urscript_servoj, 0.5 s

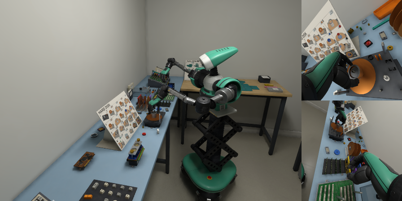R joints 130 114 -89 125 108 -87 -14, 330 -401 224, 0 0 -100, 87 50 0, 12, tips 15 33 124, 24 60 125, 6 61 125, -10 40 66, -21 40 59. L joints 90 25 -79 93 52 -78 58, 577 -2 100, -1 1 -100, -98 18 1, 31, tips 15 -13 124, 15 -75 125, 6 -44 67, -10 -42 59, -22 -41 53. Torso joints 230. Base. Camera 968 1363 762, -24 -90 -37, -96 27 -2
servoj([2.2760, 1.9851, -1.5487, 2.1812, 1.8777, -1.5167, -0.2383]) # right
rq_move(223) # right
set_thumb([0.015, 0.033, 0.124]) # right
set_index([0.024, 0.060, 0.125]) # right
set_middle([0.006, 0.061, 0.125]) # right
set_ring([-0.010, 0.040, 0.066]) # right
set_little([-0.021, 0.040, 0.059]) # right
servoj([1.5696, 0.4348, -1.3743, 1.6282, 0.9118, -1.3700, 1.0048]) # left
rq_move(172) # left
set_thumb([0.015, -0.013, 0.124]) # left
set_index([0.015, -0.075, 0.125]) # left
set_middle([0.006, -0.044, 0.067]) # left
set_ring([-0.010, -0.042, 0.059]) # left
set_little([-0.022, -0.041, 0.053]) # left
set_torso([0.230])
set_base([0.000, 0.000, 0.0000])

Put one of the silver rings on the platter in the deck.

servoj([2.2770, 1.9840, -1.5469, 2.1806, 1.8788, -1.5183, -0.2373]) # right
rq_move(224) # right
set_index([0.024, 0.061, 0.125]) # right
servoj([1.5677, 0.4401, -1.3983, 1.6301, 0.9056, -1.3478, 1.0184]) # left
rq_move(211) # left
set_thumb([0.016, -0.020, 0.123]) # left
set_index([0.016, -0.069, 0.124]) # left
set_ring([-0.011, -0.042, 0.059]) # left
set_little([-0.021, -0.041, 0.053]) # left
